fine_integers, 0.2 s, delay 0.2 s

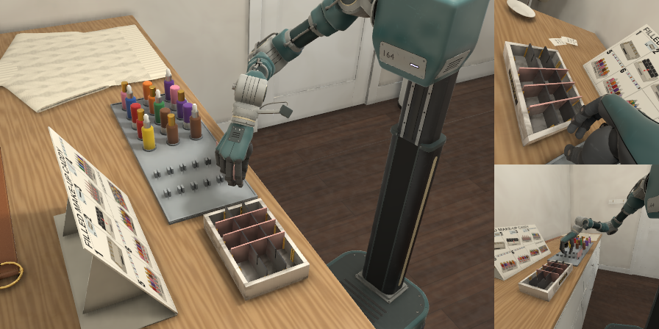R 492 -130 104, 0 4 -100, 90 44 2, 14, tips 15 32 125, 24 61 125, 6 61 125, -10 40 66, -21 39 59. Base. Camera 1141 661 913, -52 -61 -60, -77 64 2
49191,-12977,10380,-16515,-26487,-479,1440,1500,3178,12470,2368,6125,12536,614,6109,12509,-982,4034,6575,-2149,3890,5947,0,0,0

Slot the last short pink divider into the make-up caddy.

46311,-19001,10382,-20547,-23624,-136,1458,1504,3189,12469,2369,6118,12537,612,6113,12506,-985,4039,6579,-2128,3886,5953,-14,-14,1
